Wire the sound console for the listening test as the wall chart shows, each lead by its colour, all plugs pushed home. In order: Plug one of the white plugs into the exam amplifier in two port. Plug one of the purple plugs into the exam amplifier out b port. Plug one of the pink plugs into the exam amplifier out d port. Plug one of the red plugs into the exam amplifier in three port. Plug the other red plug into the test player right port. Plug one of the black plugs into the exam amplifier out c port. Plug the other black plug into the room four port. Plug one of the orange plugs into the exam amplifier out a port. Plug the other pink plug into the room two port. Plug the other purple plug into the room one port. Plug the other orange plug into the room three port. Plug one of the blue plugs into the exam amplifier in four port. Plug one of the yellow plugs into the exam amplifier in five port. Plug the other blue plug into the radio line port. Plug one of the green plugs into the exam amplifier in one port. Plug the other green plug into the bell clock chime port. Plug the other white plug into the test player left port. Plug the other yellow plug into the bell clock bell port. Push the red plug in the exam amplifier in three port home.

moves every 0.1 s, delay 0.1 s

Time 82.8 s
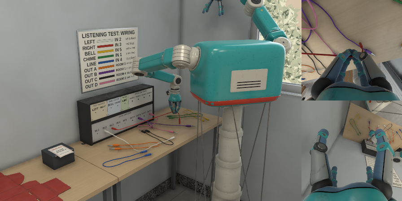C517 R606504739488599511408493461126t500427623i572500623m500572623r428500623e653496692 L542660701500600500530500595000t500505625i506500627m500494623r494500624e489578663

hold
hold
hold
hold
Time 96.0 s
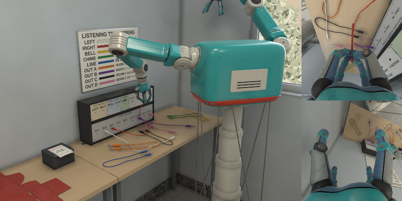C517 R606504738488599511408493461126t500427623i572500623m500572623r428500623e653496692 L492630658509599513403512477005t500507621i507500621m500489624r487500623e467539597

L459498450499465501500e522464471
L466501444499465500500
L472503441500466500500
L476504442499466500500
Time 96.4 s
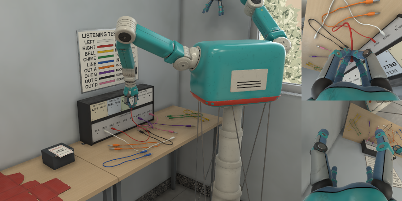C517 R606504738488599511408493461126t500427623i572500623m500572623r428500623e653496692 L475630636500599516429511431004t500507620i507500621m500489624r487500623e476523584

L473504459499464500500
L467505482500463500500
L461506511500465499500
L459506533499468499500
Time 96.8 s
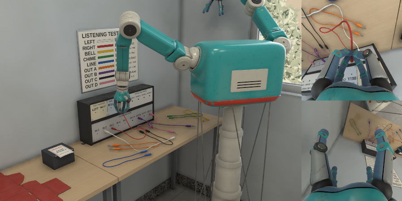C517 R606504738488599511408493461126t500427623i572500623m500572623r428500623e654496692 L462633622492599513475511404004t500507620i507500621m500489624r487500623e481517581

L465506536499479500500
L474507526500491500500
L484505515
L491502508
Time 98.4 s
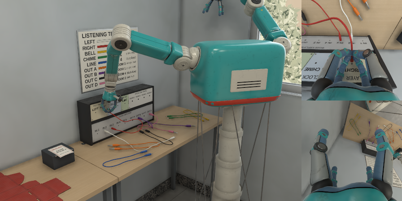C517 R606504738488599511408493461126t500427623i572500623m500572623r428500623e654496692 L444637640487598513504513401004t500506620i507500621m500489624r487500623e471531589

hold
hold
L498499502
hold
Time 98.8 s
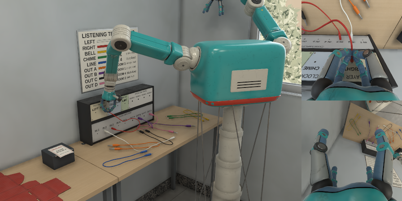C517 R606504738488599511408493461126t500427623i572500623m500572623r428500623e654496692 L443637641487598512505513401004t500507620i507500621m500489624r487500623e470532589

hold
L497499503
L495499505
L493499506
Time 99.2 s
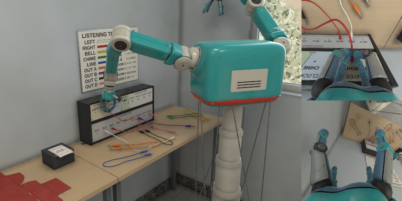C517 R606504738488599511408493461126t500427623i572500623m500572623r428500623e654496692 L442637641486598512505513401004t500507620i507500621m500489624r487500623e470532590

L491499508
L490499509
L490499510
hold
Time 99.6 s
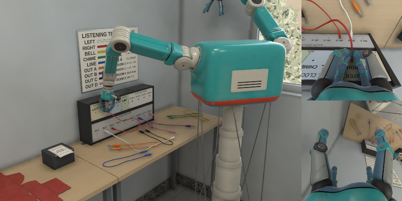C517 R607504738488599512408493461126t500427623i572500623m500572623r428500623e654496692 L441637642487599511505512401004t500507620i507500621m500489624r488500623e469534591

hold
hold
L496498503501500500500
L499499500t500484488i475500479m500531475r530500476
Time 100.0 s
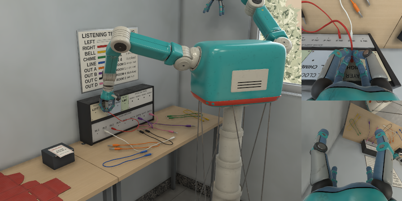C517 R607504738487599512408493461126t500427623i572500623m500572623r428500623e654496692 L441637642488599511505512401004t500507620i507500621m500489624r488500623e469534591

L500499499t500497498i493500494m500513491r513500492
Lt500507502i507500501m500498499r499500499
L500499499t500509503i509500502m500495499r497500500
Lt500510504i509500503r497500500
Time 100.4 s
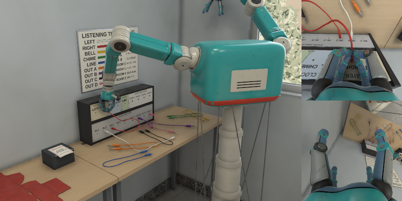C517 R606504738488599511408493461126t500427623i572500623m500572623r428500623e654496692 L441637642487598512505513401008t500509621i509500621m500488623r487500623e470533590

Lt500508503m500496500r497500500
Lt500502500i502500500
Lt500499499m500500501r499500500
Lr501500500
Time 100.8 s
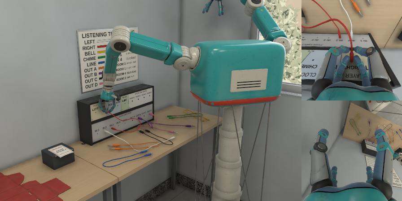C517 R606504738488599511408493461126t500427623i572500623m500572623r428500623e654496692 L441637642487598512505513401020t500517623i516500623m500484623r484500623e470533590

Lt500503500i504500500m500497500r496500500
L502495498t500506500i507500500m500494499r493500500
L505491495t500506500
L515488490500502500500m500495500r496500500
L527489485500505500500
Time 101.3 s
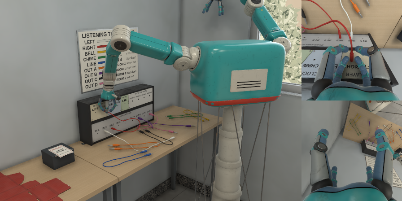C517 R606504739488599511408493461126t500427623i572500623m500572623r428500623e654496692 L442635641487598512505513401028t500521623i521500623m500480623r479500623e471532589

L541497481500510500500
L553506480500516500500
L559514487499522500500
L560520496499527500500
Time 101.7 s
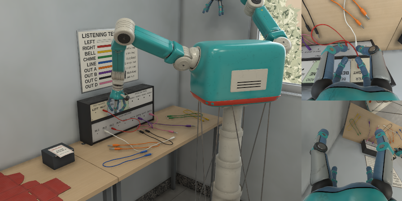C517 R606504738488599511408493461126t500427623i572500623m500572623r428500623e653496692 L459634634489598514490512401032t500522623i522500623m500478623r478500623e475524585

L560524505500531499500
L559526511500534500500
L558527513500535500500
L558526514500535500500
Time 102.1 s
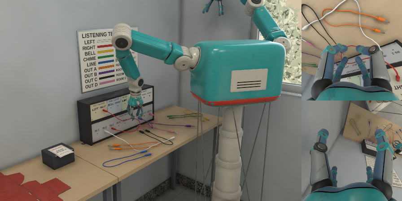C517 R606504738488599511408493461126t500427623i572500623m500572623r428500623e654496692 L485645636496599516448512416032t500522623i523500623m500477623r478500623e470533589

L558525514500535501500e485554528
L557525514500535501500
L558525515500535500500
L557526513500535500500
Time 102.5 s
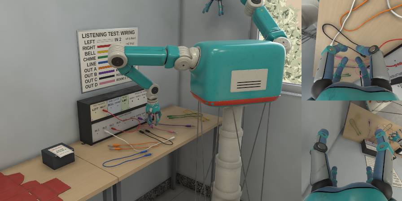C517 R606504738488599511408493461126t500427623i572500623m500572623r428500623e653496692 L507655641504599516415512448032t500522623i523500623m500477623r478500623e464556601

L548527511500529500500
L537528509501522500500
L521523504501512500500
L507515500500504500500
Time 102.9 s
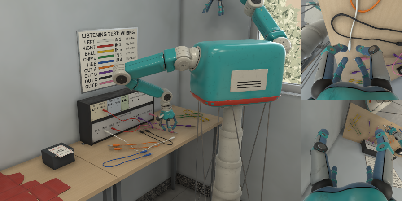C517 R606504739488599511408493461126t500427623i572500623m500572623r428500623e653496692 L531669648511599513401512496032t500522623i523500623m500477623r478500623e467580617

L500507499
hold
hold
L501502501t500499500i499500500m500501500r501500500
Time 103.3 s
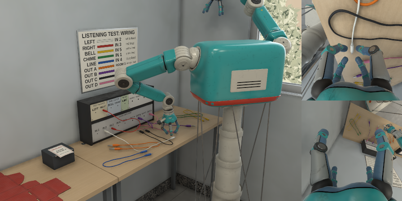C517 R606504738488599511408493461126t500427623i572500623m500572623r428500623e653496692 L532673648512599512401512499032t500522623i523500623m500477623r478500623e469584618

L502507502t500496498i495500498m500505498r506500498
L503514502500501500500t500499500i499500500m500501500r501500500
L502519502t500495499i493500498m500507498r507500498
L501517502t500491497i488500495m500513495r512500495
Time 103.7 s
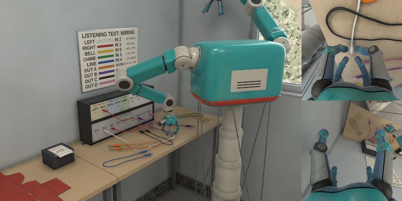C517 R606504738488599511408493461126t500427623i572500623m500572623r428500623e653496692 L533677649512599512401512500027t500520622i520500622m500480622r481500622e470587619

L501512501t500501501i501500501m500499501r498500501
L500507500m500495502
L500504499
Lt500505502
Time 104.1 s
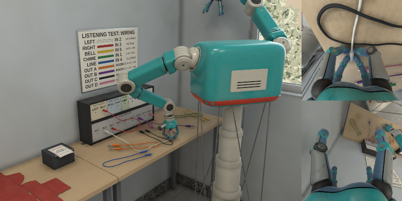C517 R606504738488599511408493461126t500427623i572500623m500572623r428500623e653496692 L533683649512599512401512500020t500516621i517500622m500483622r483500622e472591620

Lt500506503i505500502
Lt500507502
Lt500508503i506500502
Lt500501502i501500502m500503500r504500500
L499501499t500499502i499500502m500504500r505500500
L499500499i498500502m500504500
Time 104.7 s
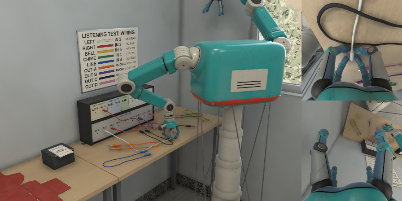C517 R606504738488599511408493461126t500427623i572500623m500572623r428500623e653496692 L534683649512599512401512500023t500517622i517500622m500480623r480500623e472591620

Lt500497501i497500501m500505500r505500500
Lt500496500i496500500m500505500r505500500
Li495500500m500505500r505500500
Lm500505500r505500500
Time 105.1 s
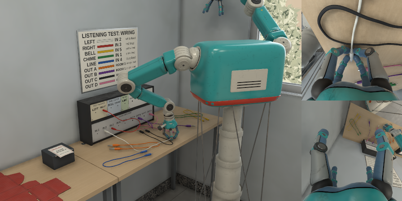C517 R606504738488599511408493461126t500427623i572500623m500572623r428500623e653496692 L533683649512599512401512500015t500513623i514500623m500485623r486500623e471591620

Lt500496498i494500497m500507496r507500496
Lt500486491i479500486m500522485r523500485
Lt500476483i468500473m500534472r534500471
Lt500475481i465500469m500536469r536500468
Lt500479485i469500475m500533472r533500471
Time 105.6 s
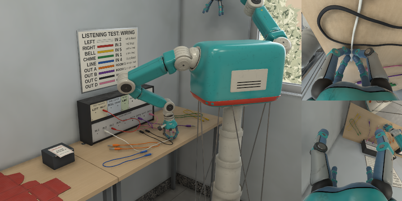C517 R606504738488599511408493461126t500427623i572500623m500572623r428500623e653496692 L533683649512599512401512500010t500510621i511500621m500487622r488500623e472591620

Lt500485491i477500484m500527481r527500480
hold
hold
L500496500r528500479
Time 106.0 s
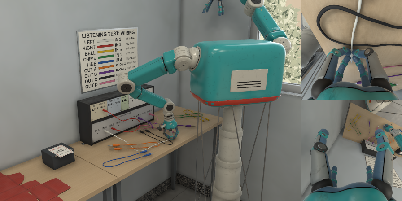C517 R606504738488599511408493461126t500427623i572500623m500572623r428500623e653496692 L533683649512599512401512500009t500510621i510500621m500488622r488500623e472591620

L500493500t500484490
L500491500
L501490499
L500492499
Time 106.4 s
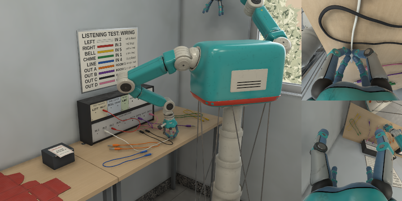C517 R606504738488599511408493461126t500427623i572500623m500572623r428500623e653496692 L533681649512599512401512500009t500510621i510500621m500488622r488500623e471590620

hold
hold
hold
L498499497
L495499494
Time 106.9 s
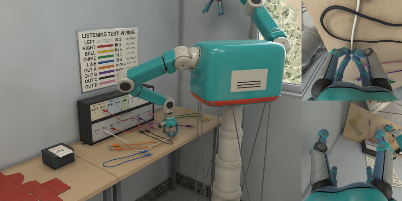C517 R606504738488599511408493461126t500427623i572500623m500572623r428500623e653496692 L533679649512599512401512500009t500510621i510500621m500488622r488500623e471589619

L490499490
L485499487
L482499485t500485490m499527480
L482500483
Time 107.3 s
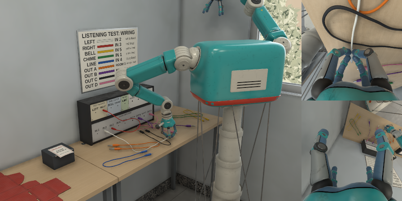C517 R606504738488599511408493461126t500427623i572500623m500572623r428500623e653496692 L529679645512599512401512500009t500510621i510500621m500488622r488500623e469585616

L483501484500501500500
L484501486500502500500
L486503488500502500500
L490504491500503500500
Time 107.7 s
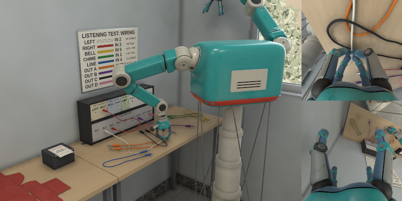C517 R606504738488599511408493461126t500427623i572500623m500572623r428500623e653496692 L522680639512599512401512501009t500510621i510500621m500488622r488500623e466580609

L493504494500503500500m499527480
L496502496500502500500m499527480
L498501497m499527480
Lm499527480
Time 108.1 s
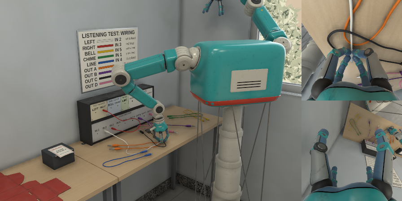C517 R606504738488599511408493461126t500427623i572500623m500572623r428500623e653496692 L518682636513599511401512505009t500510621i510500621m500488622r488500623e466578608

Li477499484m498527480
Li477499484m498527480r528499478
Li477499484m498527480r528499478
L499498499500499500500i477499484m498527480r528499478
L498498499500497500500i477499484m498527480r528499478
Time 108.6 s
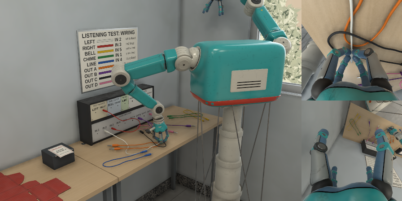C517 R606504738488599511408493461126t500427623i572500623m500572623r428500623e653496692 L518682636513599511401512505009t500510621i510500621m500488622r488500622e466578608

L495497498500493500500i477499484m498527480r528499478
L493497497501490500500i477499484m498527480r528499478
L493498497501490500500i477499484m498527480r528499478
L493500496500491500500i477499484m498527480r528499478
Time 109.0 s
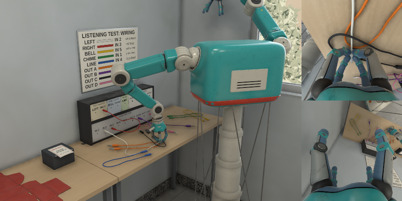C517 R606504739488599511408493461126t500427623i572500623m500572623r428500623e653496692 L516681635511599513401512496009t500510621i510500621m500488622r488500622e466577605

L494500498500493500500t499485490i477499484m498527480r528499478
L497500499500495500500t499485490i477499484m498527479r528499478
L499499499i477499485m498527480r529499478
Li477499485m498527480r529499478
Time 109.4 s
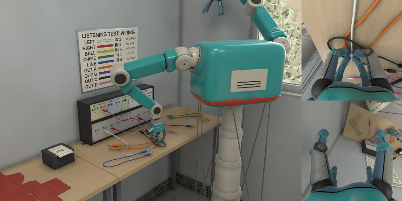C517 R606504738488599511408493461126t500427623i572500623m500572623r428500623e653496692 L514682634510598514402512486009t500510621i510500621m500488622r488500622e466577603

Li477499484m498527479r529499478
Lt499485491i477499484m498527480r529499478
Lt499489494i482499489m498522486r523499485
Lt500496498i493500497m499508496r508500496
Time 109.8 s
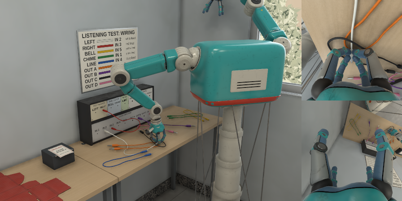C517 R606504738488599511408493461126t500427623i572500623m500572623r428500623e653496692 L514682634510599514402512485009t500510621i510500622m500488622r488500622e466576603

Lt500501500i501500500m500499500r499500500
Lt500502500i502500500m500498500r498500500
Lt500503500i503500500m500496500r497500500
Lt500504500i503500500m500496500r496500500
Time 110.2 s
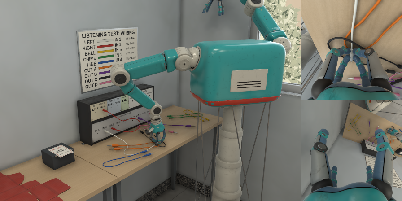C517 R606504738488599511408493461126t500427623i572500623m500572623r428500623e653496692 L514682634510599514402512485013t500512622i513500622m500486623r486500623e466576603

Lt500509500i509500500m500491500r491500500
Lt500508500i509500500m500493500
Lt500506501m500495501
Li504500501
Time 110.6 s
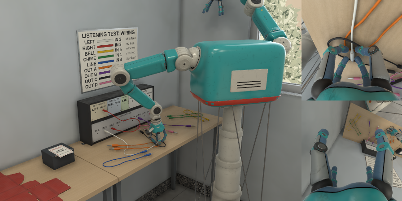C517 R606504738488599511408493461126t500427623i572500623m500572623r428500623e653496692 L514682634510599514402512485029t500521622i520500622m500479622r479500623e466576603

Lr499500500
hold
Li502500501
Li503500501
hold
L500496500
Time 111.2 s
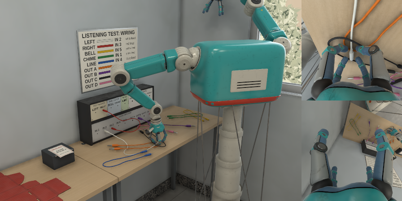C517 R606504738488599511408493461126t500427623i572500623m500572623r428500623e653496692 L514681634510599514402512485032t500522623i521500622m500477623r477500623e466576603

L499492500
L498486501
L498480504500497500500i499500500
L496476511500490499500i499500500
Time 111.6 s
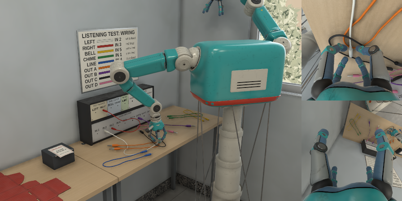C517 R606504738488599511408493461126t500427623i572500623m500572623r428500623e653496692 L513677635510599514402512484032t500522623i524500623m500477623r477500623e465574602

L494475518500483499500e498483506
L494477523500478500500e498488506
L494479525500476500500e500494506
L496485520500481500500
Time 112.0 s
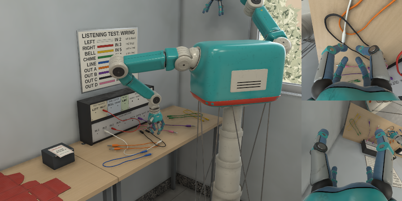C517 R606504738488599511408493461126t500427623i572500623m500572623r428500623e653496692 L511669642507598516408513463032t500522623i523500623m500477623r477500623e464567604

L497490513500488500500
L499495505500494500500
hold
hold
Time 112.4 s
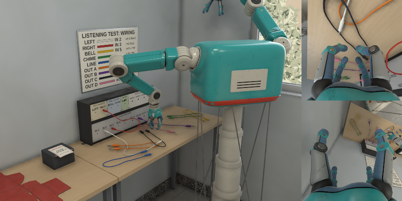C517 R606504738488599511408493461126t500427623i572500623m500572623r428500623e653496692 L510664648503598517418512445032t500522623i523500623m500477623r477500623e464566605

hold
L500499500
L499497503500497500500
L497493508500492500500
L495492518500484500500
L491494531501474500500
